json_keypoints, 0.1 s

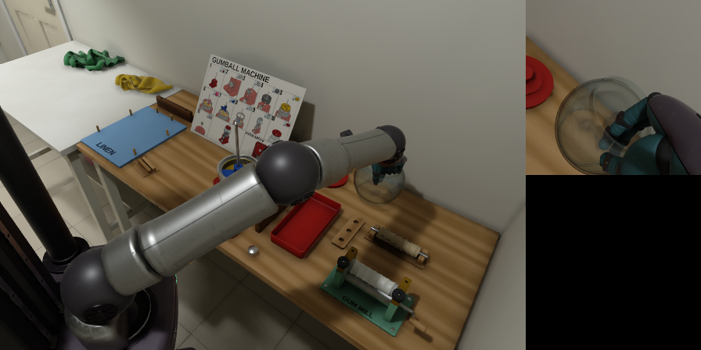R 714 324 134, 0 0 -100, 66 75 0, 0, tips 15 39 124, 24 54 125, 7 54 125, -10 41 59, -21 40 53. Base. Camera 264 -356 823, 13 73 -67, 98 -18 0
{"arm": {"points": [714.0, 323.7, 254.0, 707.6, 316.1, 134.0, 720.9, 331.1, 134.0], "thumb": [15.1, 39.3, 123.7], "index": [24.1, 54.0, 124.9], "middle": [6.8, 54.3, 125.0], "ring": [-9.7, 40.5, 58.6], "little": [-21.2, 40.0, 53.2]}, "base": [0.0, 0.0, 0.000]}

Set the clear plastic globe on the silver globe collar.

{"arm": {"points": [713.7, 323.6, 256.5, 707.3, 316.4, 136.5, 720.6, 331.3, 136.6], "thumb": [17.2, 54.6, 117.5], "index": [22.3, 46.6, 121.3], "middle": [5.4, 47.0, 121.4], "ring": [-9.7, 41.4, 56.9], "little": [-20.7, 40.2, 52.2]}, "base": [-0.1, 0.1, 0.000]}
